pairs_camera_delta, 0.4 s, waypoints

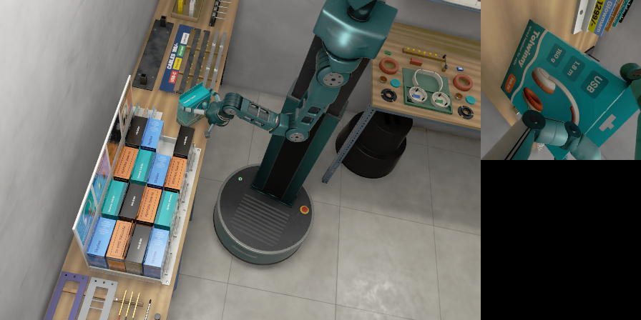R -161 -207 1848, -66 -27 70, -26 -79 -55, 111, tips 0 27 101, 71 41 153, -71 41 153. Base. Camera 1594, 15 -50 -85

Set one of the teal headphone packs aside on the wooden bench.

position x=-15 y=-17 z=-67 rotation rx=+7.9 ry=-7.8 rz=-10.6 grip=-1 thumb thumb_x=+0 thumb_y=+1 thumb_z=+0 index index_x=-1 index_y=+0 index_z=-1 middle middle_x=+0 middle_y=+0 middle_z=-1 | base forward=+0 left=+0 turn_left=+0.0
